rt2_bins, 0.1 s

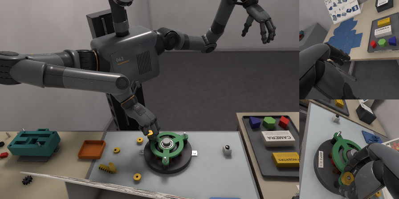R 401 -109 77, 0 0 -100, 95 31 0, 27, tips 17 25 123, 26 69 125, 6 68 124, -14 43 56. L 371 503 282, 0 0 -100, -100 0 0, 96, tips 17 13 122, 29 -106 123, 6 -107 125, -18 -107 121. Base. Camera 941 -355 663, -73 36 -58, 52 85 -12

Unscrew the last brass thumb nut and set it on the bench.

0 128 128 128 128 128 89 159 128 128 128 128 128 128 128 128 128 128 129 130 128 128 128 128 128 128 0 128 128 128 128 128 128 128 128 128 128 128 128 128 128 128
